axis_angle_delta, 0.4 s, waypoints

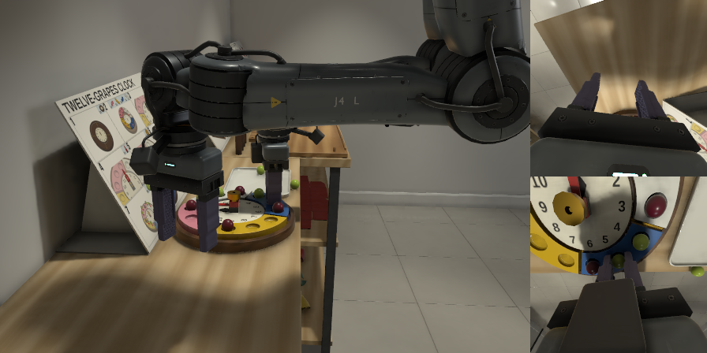R 291 -103 47, 0 0 -100, 43 -90 0, 21. L 300 251 122, 0 0 -100, 99 -16 0, 59. Base. Camera 14 746 403, 31 -89 -33, -94 -33 0

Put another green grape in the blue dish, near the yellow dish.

right position: 0.0 0.0 0.0; gripper: 3.5
left position: 0.0 0.0 0.0
